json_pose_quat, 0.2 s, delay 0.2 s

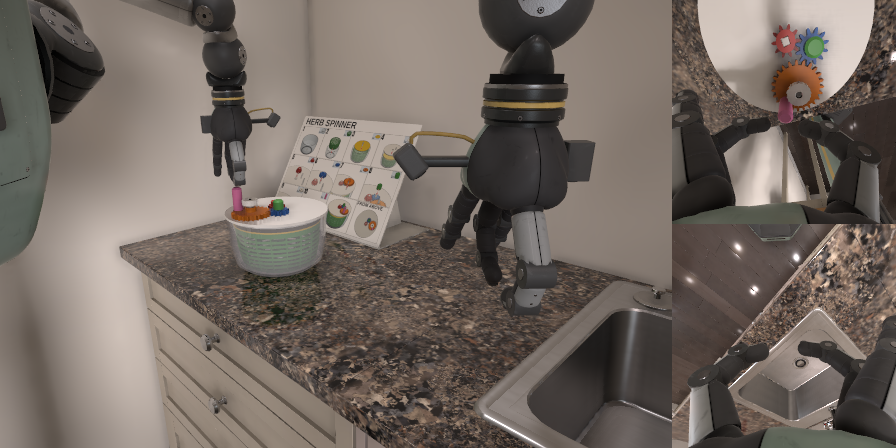R 564 40 200, -2 1 -100, -4 100 1, 30, tips 0 -25 129, 23 103 129, 0 22 131, -23 102 130. L 212 557 184, 0 2 -100, 38 -92 -2, 28, tips 0 24 129, 23 -95 136, 0 -22 131, -23 -94 135. Base. Camera 436 -333 386, -3 95 -31, 100 3 -2
{"right": {"position": [0.564, 0.040, 0.200], "rotation": [0.009, 0.020, -1.000, -0.004], "gripper": 0.030, "thumb": [0.000, -0.025, 0.129], "index": [0.023, 0.103, 0.129], "middle": [0.000, 0.022, 0.131], "ring": [-0.023, 0.102, 0.130]}, "left": {"position": [0.212, 0.557, 0.184], "rotation": [0.010, -0.981, -0.195, 0.000], "gripper": 0.028, "thumb": [0.000, 0.024, 0.129], "index": [0.023, -0.095, 0.136], "middle": [0.000, -0.022, 0.131], "ring": [-0.023, -0.094, 0.135]}, "base": [0.000, 0.000, 0.000]}

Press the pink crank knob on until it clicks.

{"right": {"position": [0.564, 0.041, 0.200], "gripper": 0.031, "middle": [0.000, 0.023, 0.131], "ring": [-0.023, 0.103, 0.129]}, "left": {"position": [0.212, 0.558, 0.188], "rotation": [0.000, -0.981, -0.194, 0.000], "index": [0.023, -0.102, 0.130], "middle": [0.000, -0.023, 0.131], "ring": [-0.023, -0.102, 0.129]}}
